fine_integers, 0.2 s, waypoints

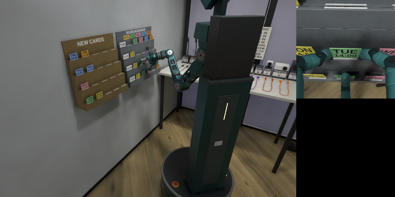R 558 304 929, 56 60 -57, 43 -80 -41, 55, tips 0 -37 152, 32 18 152, -29 17 152. Base. Camera -862 534 1367, 87 -17 -46, -19 -98 -1
55782,30386,92857,-23431,-3431,-9667,5493,0,-3671,15194,3173,1832,15216,-2940,1698,15162,0,0,0

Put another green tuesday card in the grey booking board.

55461,30107,92997,-23441,-3434,-9661,5451,0,-3673,15195,3225,1883,15267,-3029,1722,15159,0,0,3
